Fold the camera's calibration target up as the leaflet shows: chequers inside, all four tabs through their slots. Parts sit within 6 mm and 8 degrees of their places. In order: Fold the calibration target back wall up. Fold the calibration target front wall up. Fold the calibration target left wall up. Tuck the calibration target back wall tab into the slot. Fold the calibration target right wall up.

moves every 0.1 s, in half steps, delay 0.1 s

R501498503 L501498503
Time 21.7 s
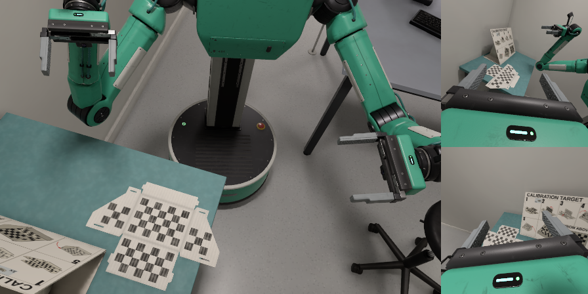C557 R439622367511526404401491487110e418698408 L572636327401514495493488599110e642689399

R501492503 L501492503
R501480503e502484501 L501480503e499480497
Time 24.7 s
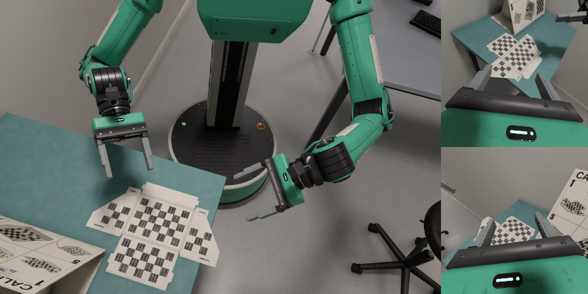C557 R463667334535535413413477457080e414704449 L524677326420557482473492596090e626683399

R507600473516446497500e449456490 L434582502502494480500
R502594469520446498500e471462459 L436582503500492481500
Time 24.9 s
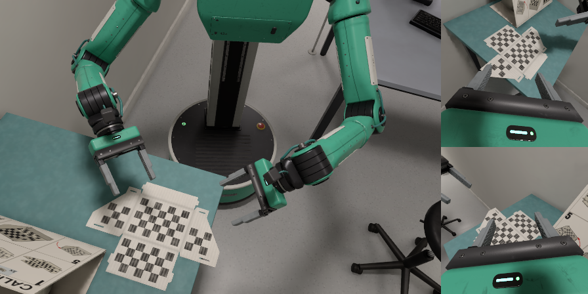C557 R464678332550538423423480440080e409701452 L517686326425563481471494595090e621684398

R500594466523444499500e494470433 L436580503500492481500
R502592469527446502500e515478414 L438578503502494482500
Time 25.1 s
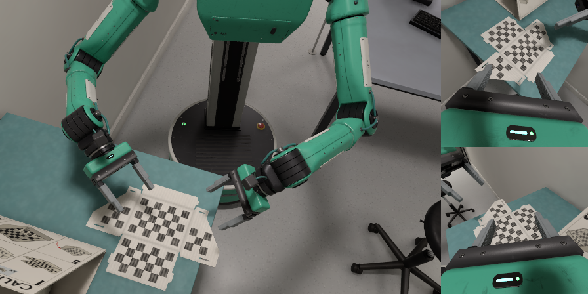C557 R464688328564544437436486424080e405697448 L510695326430568479468496595090e616685398

R504590474528450505500e528482406 L441574502502494482500
R505584483528454505500 L444568503499494483500
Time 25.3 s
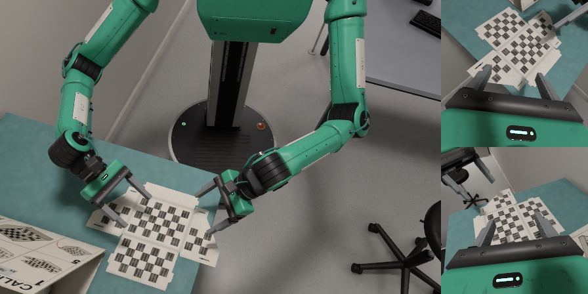C557 R463699324574550455452494413080e407695440 L503704326435573479466497594090e609686397

R506566494523464505500 L459552504500496487500
R506544500517476505500 L472534504501496490500
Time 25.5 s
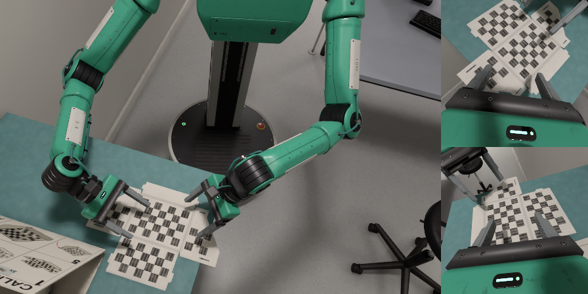C557 R464708322580554473466502406080e410693431 L497711326440577477464499593090e603686396

R505522504509488505500 L489514503
hold
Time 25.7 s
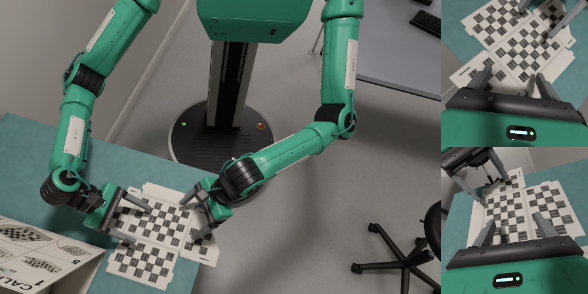C557 R464712322580556481473507404080e412691426 L495714326443579477463500593090e599686396

hold
hold
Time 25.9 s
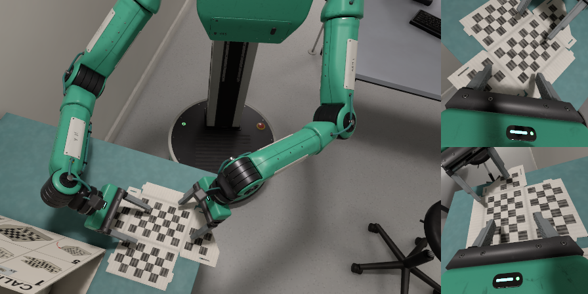C557 R464712322580557482474507404080e413691425 L495714326443579477462500593090e598686396

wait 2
R503496503
L503496503
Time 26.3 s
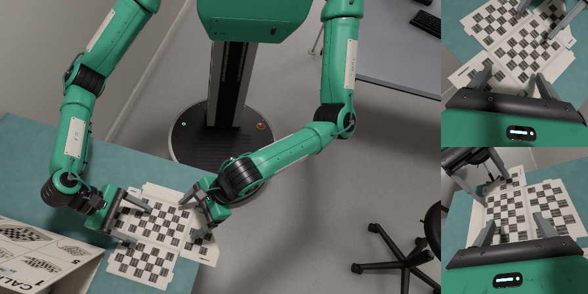C557 R464712322580557482474507404080e413691425 L495714326443579477462500593090e598686396

hold
hold
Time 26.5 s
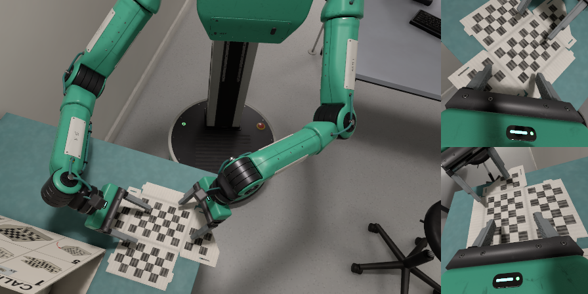C557 R464712323580557482474507404080e413691425 L495714326443579477462500593090e599686396

hold
L504510501
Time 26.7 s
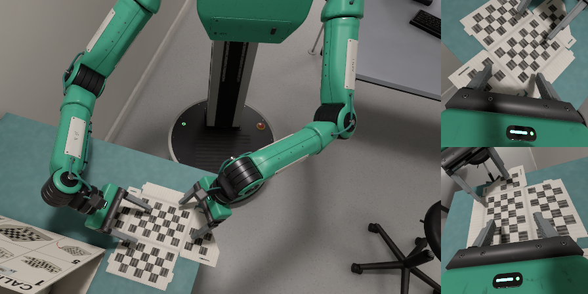C557 R464712322580557482474507404080e413691425 L495714326443579477462500593090e599686396

L506520502
L506522502
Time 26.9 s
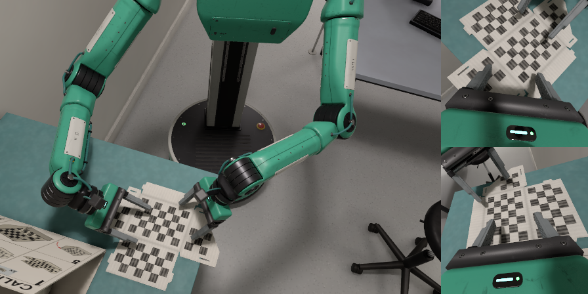C557 R464712323580557482474507404080e413691425 L495716326443579477462500593090e599686396

L503516503
L501514503
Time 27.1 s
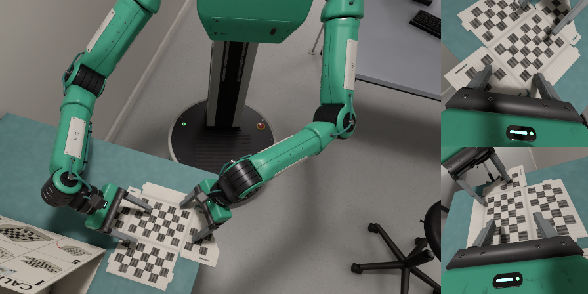C557 R464712322580557482474507404080e413691425 L496718326443579477462500593090e599687397

L503512505
R502498501 L507512519502500501500
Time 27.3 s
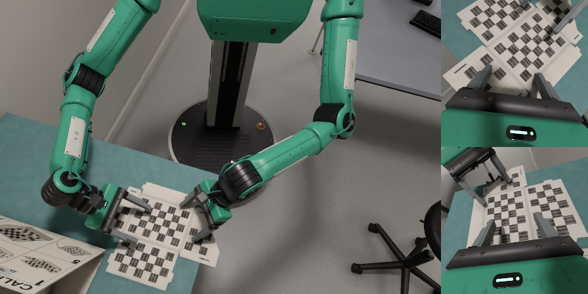C557 R465712323580557482474507404080e413691425 L496718326443578476462500593090e599688397

L511512537
R499496502 L515512557
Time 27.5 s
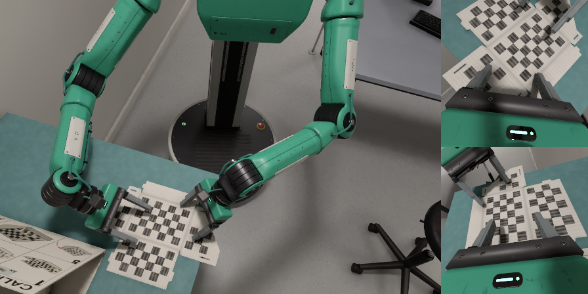C557 R464712322580557482474507404080e413691425 L496718327442578476462500593090e600688398

R499496504 L517512571
R497496503 L520514576
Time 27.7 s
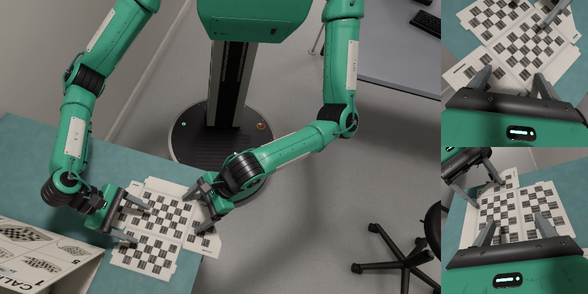C557 R464712323580557482474507404080e413691425 L498718333442578476462501593090e603690399

R497496503 L520512576
R495496503 L519512571
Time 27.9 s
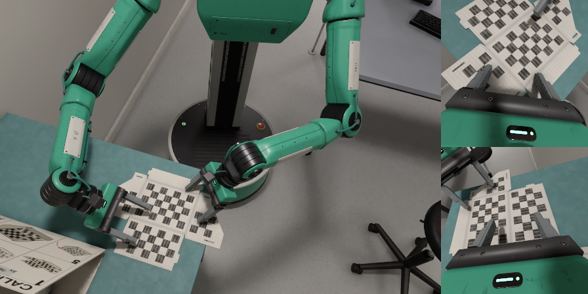C557 R464712323580557482474507404080e412691425 L499718340442578476462501593090e607693402

L517512566e522526530
R497498501 L514512555
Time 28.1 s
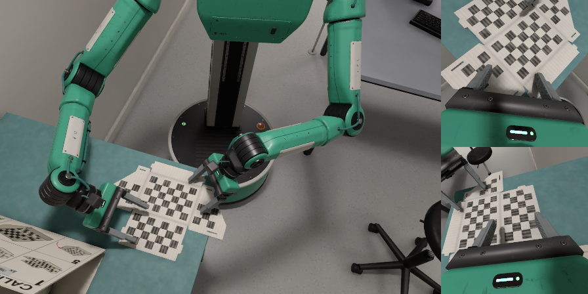C557 R463711323580557482474507404080e412691425 L501718347442578476462501592090e611695405

L510512541
R499498502 L507512525
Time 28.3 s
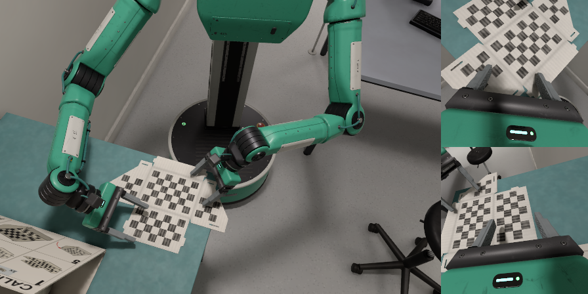C557 R463712323580557482474507404080e412691425 L502718352442578476462501592090e613698408

hold
hold
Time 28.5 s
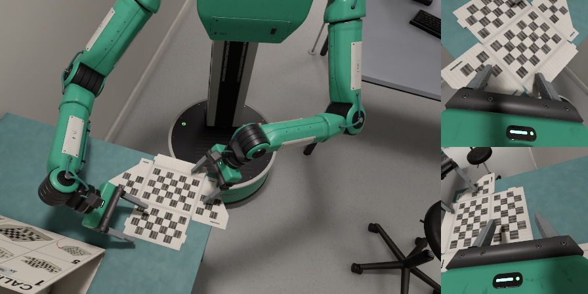C557 R463712323580557482474507404080e412691425 L502719353442578476462501592090e614698409

L502512507
hold
R502506501 L501512504
R504514499 L501512503
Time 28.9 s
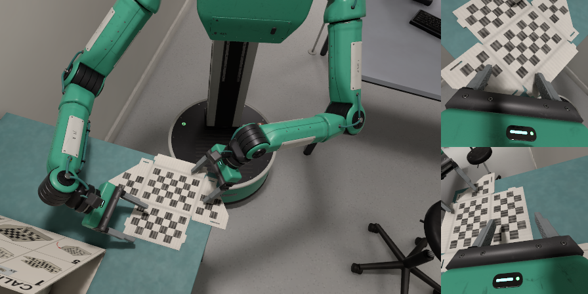C557 R463712323580557482474507404080e412691425 L502719353442578476462501592090e614698409

R505518497
R505516497
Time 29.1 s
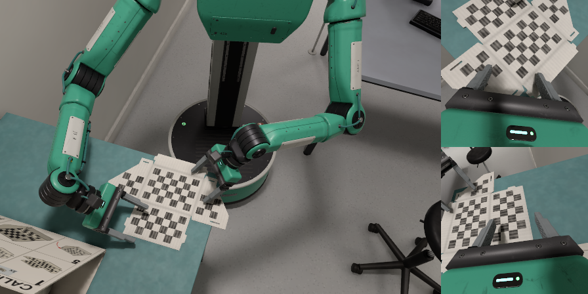C557 R463713323580557482474507404080e412691425 L502719353442578476462500592090e614698409

R504516501
R504514508
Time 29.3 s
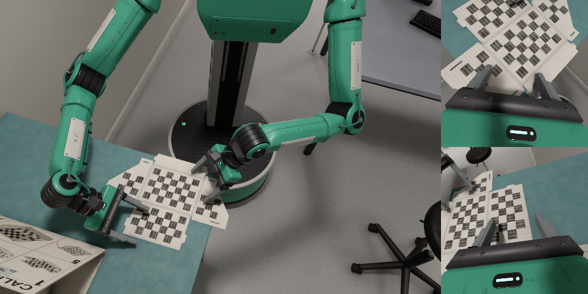C557 R463715322580557482474507404080e413692425 L502719353442578476462500592090e614698409

R504508514
R507502519500498500500
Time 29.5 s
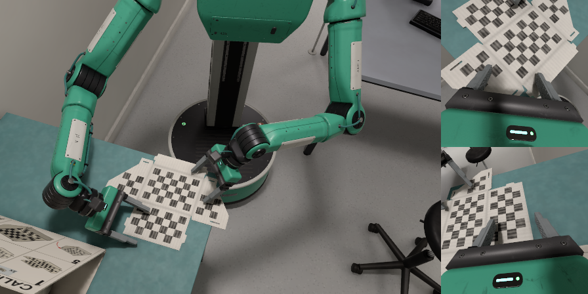C557 R464716323580557482474506404080e413692425 L502719353442578476462500592090e614698409

R506502521
R507500517
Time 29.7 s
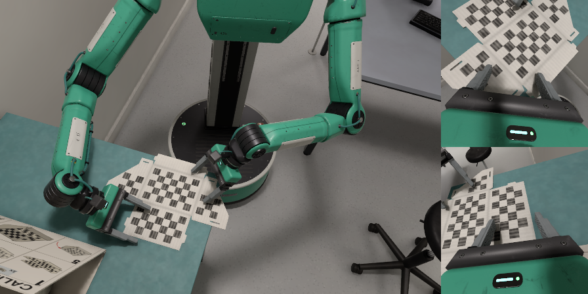C557 R464717324580557482474506404081e412693427 L502719353442578476462500593090e614698409

hold
R506500508
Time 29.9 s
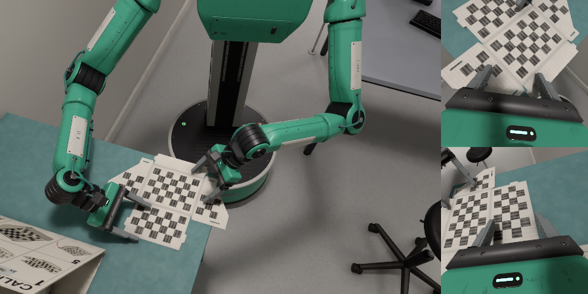C557 R464717326580557481474505404081e412693428 L502719353442578476462500593090e614698409

hold
hold
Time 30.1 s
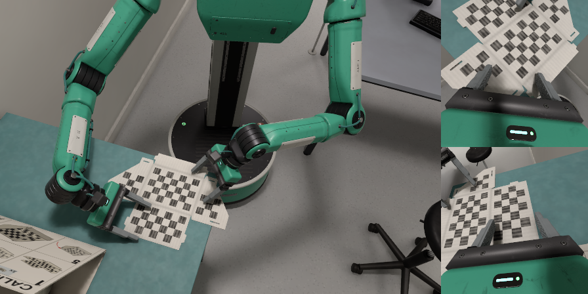C557 R464717326580557481474505404081e412693429 L502719353442578476462500593090e614698409

R504504501
R504506499
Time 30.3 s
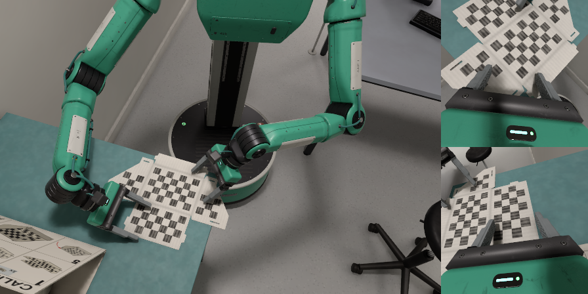C557 R464717326580557481473505404081e412693429 L502719353442578476462500593090e614698409

R505504504
R507502511
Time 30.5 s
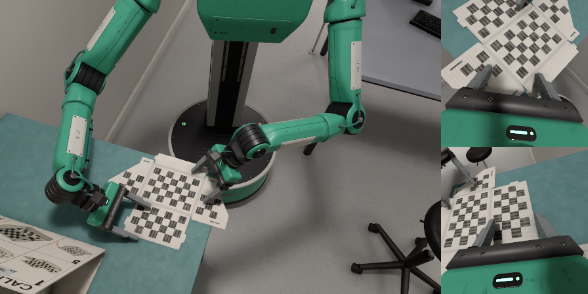C557 R464717326580557481474505404080e412693428 L502719353442578476462500593090e614698409

R507494511
R506484508
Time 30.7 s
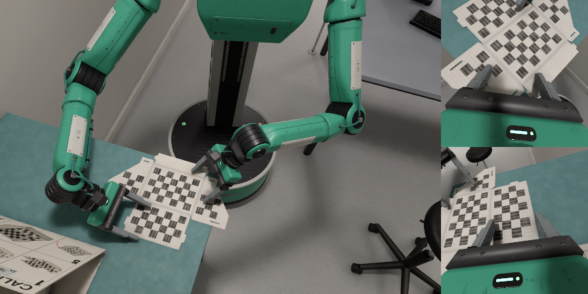C557 R464717326580557481474505404082e412693429 L502719353442578476462500593090e614698409

R508468507
R509460511
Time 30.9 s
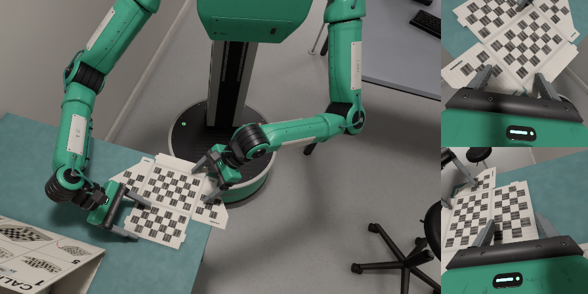C557 R464715326580557481473506404081e411693429 L502719353442578476462500593090e614698409

R508456515
R509456518e495496503
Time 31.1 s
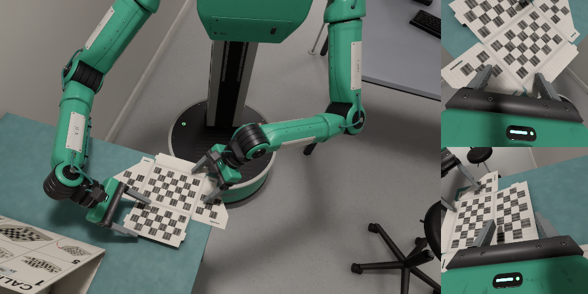C557 R464712327580557481473506404081e410691429 L502719353442578476462500593090e614698409

R508470513
hold
